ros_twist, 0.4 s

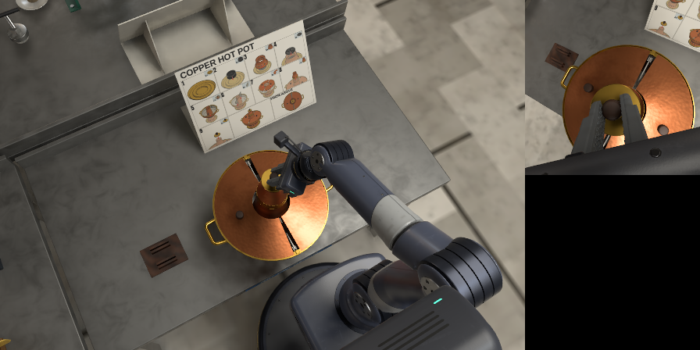R 406 97 1114, 35 34 -87, 70 -72 0, 21. Base. Camera 56 339 2195, 32 -19 -93, -45 -89 3

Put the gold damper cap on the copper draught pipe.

twist: {linear: {x: -0.001, y: 0.001, z: -0.022}, angular: {x: 0.00, y: 0.00, z: 0.00}}
gripper: {position: 0.001}
cmd_vel: {linear: {x: 0.000, y: 0.000}, angular: {z: 0.000}}
